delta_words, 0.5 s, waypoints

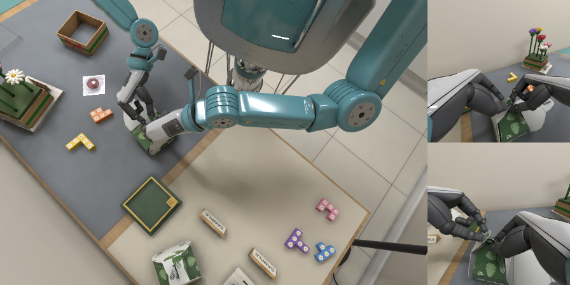R -128 626 265, 44 66 -60, -82 3 -57, 0, tips 17 37 124, 18 50 125, 6 45 63. L -107 588 245, -39 81 43, 74 0 67, 0, tips 15 -36 124, 16 -57 125, 6 -44 74. Base. Camera 705, 8 94 32, 100 -9 0

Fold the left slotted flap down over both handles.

R near 1 tipaway 1 tipright 1t502512496i501488495m500500500 L left 7 down 7 away 7 tipnear 1 tipright 1t500500501i500499501m500500499 B500500500
